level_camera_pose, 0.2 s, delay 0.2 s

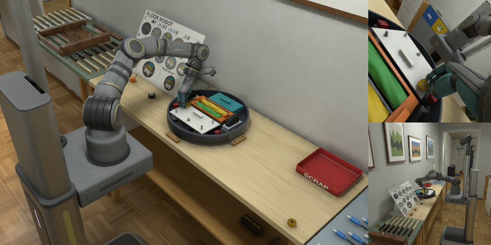R 9 855 1305, -1 100 0, -60 -1 -80, 0, tips 5 39 100, 20 51 105, 5 46 105. Base. Camera 922, 0 59 81, 100 -1 0
R502714576499600500440499420000t500500500i500500500m500500500 B500500500

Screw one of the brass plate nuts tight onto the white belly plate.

R502714576500600500440499420000t510518491i498487495m500488493
